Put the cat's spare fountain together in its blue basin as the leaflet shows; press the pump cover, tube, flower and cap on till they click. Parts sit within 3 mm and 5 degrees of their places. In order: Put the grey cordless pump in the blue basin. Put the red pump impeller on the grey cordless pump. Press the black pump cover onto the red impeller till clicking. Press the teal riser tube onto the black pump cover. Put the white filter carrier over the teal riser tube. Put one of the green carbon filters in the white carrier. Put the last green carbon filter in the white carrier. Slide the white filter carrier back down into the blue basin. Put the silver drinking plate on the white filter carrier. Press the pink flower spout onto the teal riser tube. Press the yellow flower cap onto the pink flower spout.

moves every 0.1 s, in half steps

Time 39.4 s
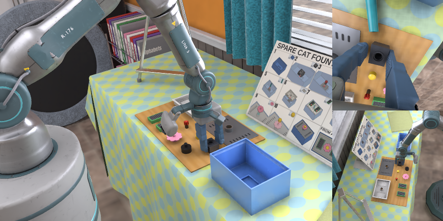C529 R511679492500600500412500453046e471530470

R500496500500500500460
R498498499500500500460
R498498499500500500460
R498498499500500500462
hold
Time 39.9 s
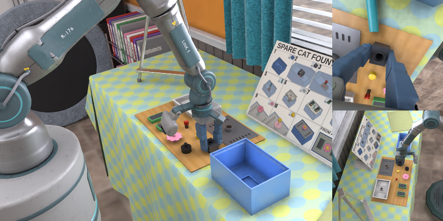C529 R511679492500600500412500453037e472530470

hold
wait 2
R498482499
R500464496
R505440487
R510426476
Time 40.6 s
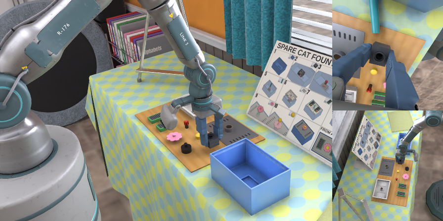C529 R512671490500600500412500453037e469525468

R519418460
R526420443
R533428429
R540442421
R543462414
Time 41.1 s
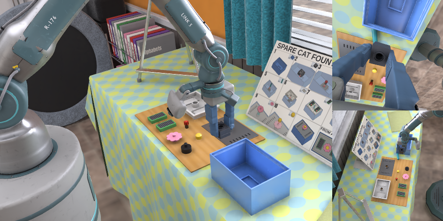C529 R519654476500600501412500453037e466513455

R544480408
R544504408
R542526412
R537550422
R532566435497500496500
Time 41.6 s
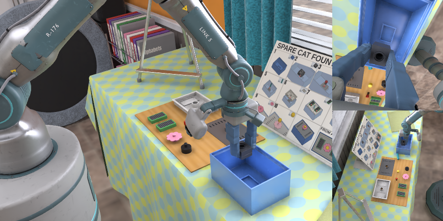C529 R532659451499600500412499453037e473518442

R518574457
R510570476
R502552492
R499532497
R497514501
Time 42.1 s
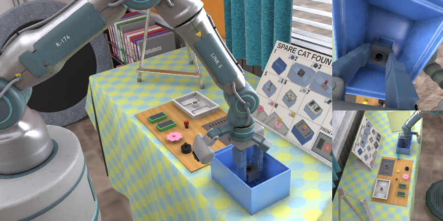C529 R534674446500600499412500453037e481529439

hold
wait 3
R498496499
R496498495
R495500493
R496502491
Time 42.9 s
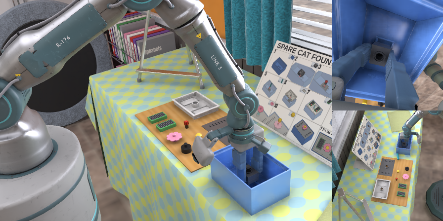C529 R534674445501600500412500453037e482530439

R496504491
R496502491
R496500495500500500500
R498500499
R499502502
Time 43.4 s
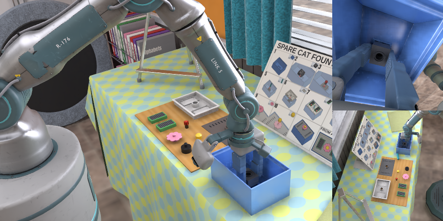C529 R533676443500600500412500453037e482531438

R499504502
R497504501
R497504501
R497504501
R497504501
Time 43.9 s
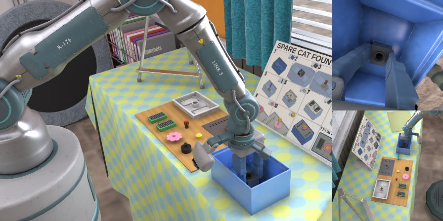C529 R534678444500600500412500453037e483532438

R497502501
R498500499
R498500499
hold
hold
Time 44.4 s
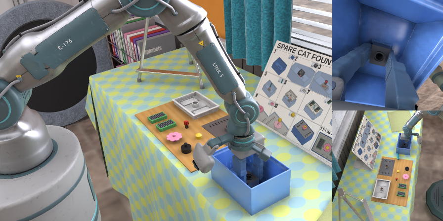C529 R534678443500600500412500453037e483533438

R497498501500500500510
R498496499500500500509
R496494498
R495488497
R496474500
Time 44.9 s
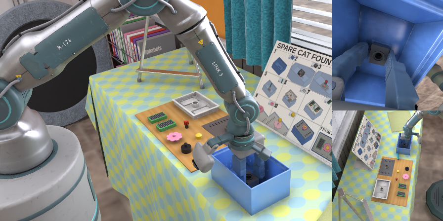C529 R533677443500600500412500453046e483532438

R496456503
R494434511
R489418521
R478416542
R468428565
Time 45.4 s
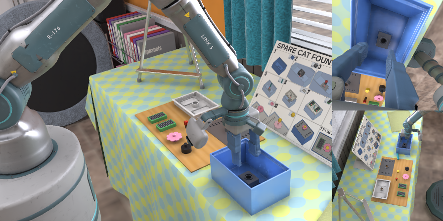C529 R530659449501600500412500453046e475520440

R460448583
R457468590
R454484595
R453494597502500501486
R453502597
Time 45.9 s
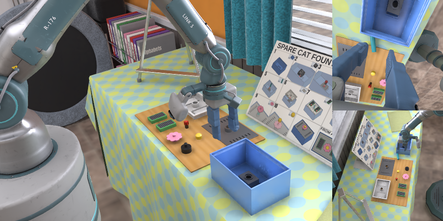C529 R519654474501600499412500453043e466513453

R453506597
R453508597
R454512596
R454514596
R454516596
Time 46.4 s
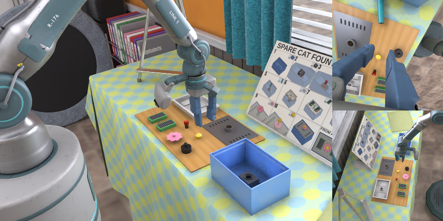C529 R508657499501600499412500453032e461515468

R455518594502500501500
R455522594
R456526592
R456530588
R464534574
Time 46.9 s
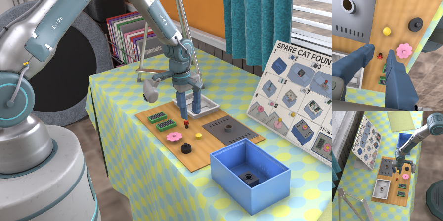C529 R497665524500600499412500453032e455522484

R472536558
R482530534
R492522516502500501500
R498510504
hold
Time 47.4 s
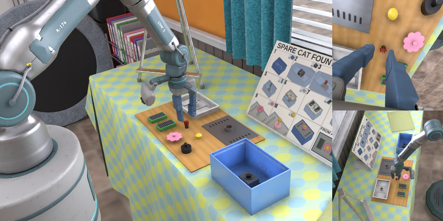C529 R494671531500600500412500453032e455529491

hold
hold
R499498497
R500498496
R501498494
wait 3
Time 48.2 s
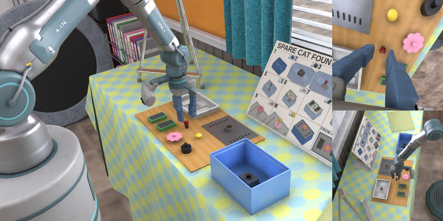C529 R494671530500600500412500453032e455529491

R501506498500498500500
R504516497
R504522497
R501522498
R498518499
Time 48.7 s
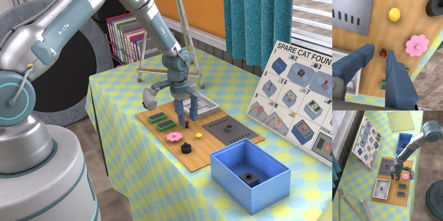C529 R494676530500600500412500452032e456532492

R501512498
R503504499
hold
hold
R499498497500500500482
hold
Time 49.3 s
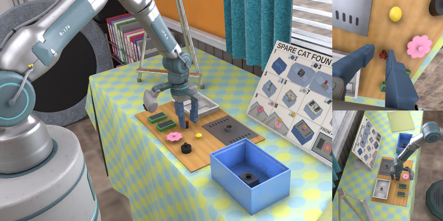C529 R495678531500600500412500452028e457534493

hold
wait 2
R498496499500500500496
hold
hold
R501498498
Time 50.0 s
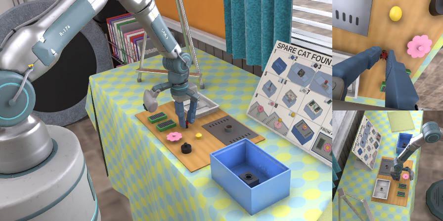C529 R495678531500600500412499452017e457534493

R501496498
R500484496
R501468489
R512456468
R525452445
